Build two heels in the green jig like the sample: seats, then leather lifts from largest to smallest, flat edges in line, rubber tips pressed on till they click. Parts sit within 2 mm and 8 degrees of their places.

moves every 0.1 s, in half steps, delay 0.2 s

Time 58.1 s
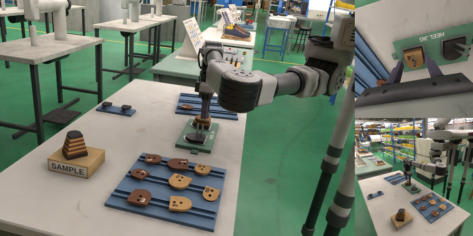C523 R536606519500600500477500403056e544553429

R465500603500504500500
R463510604502504499500
R463516604502504499500
R464522601501504502500
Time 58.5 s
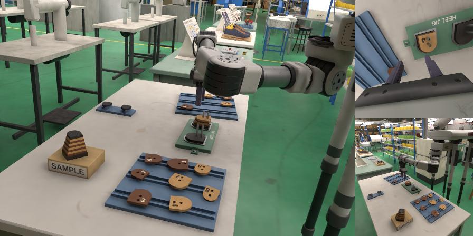C523 R530601537500600499474500403056e533549450

R469530592501504502500
R472534577
R483534549
R491530522501502502500e496524522
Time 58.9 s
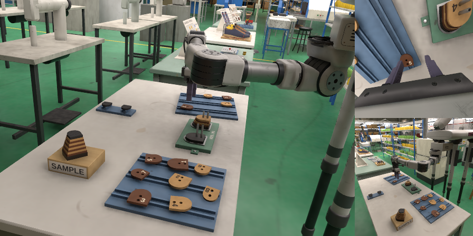C523 R523606557500600500472500404056e528551468

R496518506e498518505
Re500508500
hold
hold
